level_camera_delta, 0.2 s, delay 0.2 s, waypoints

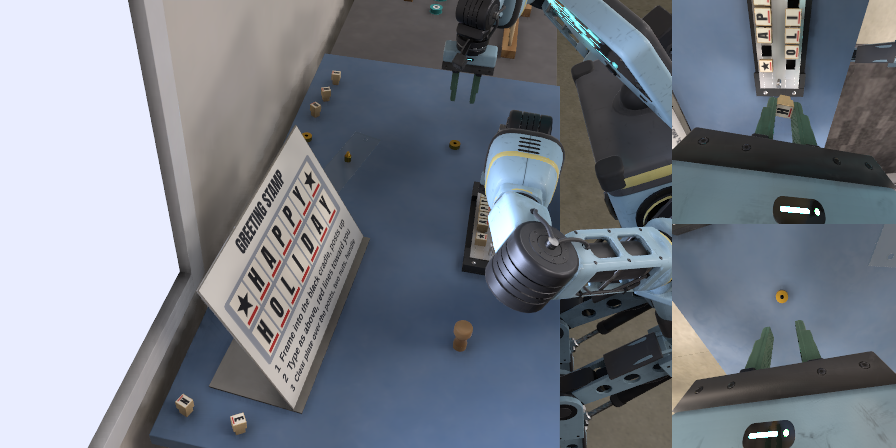R 306 901 1356, 0 100 -1, -98 0 21, 32. L 333 914 956, 0 100 0, 90 0 -43, 21. Base. Camera 1033, 2 69 72, 100 -2 0

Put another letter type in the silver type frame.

R499500503500500500500 L517522529501479499489 B500500500
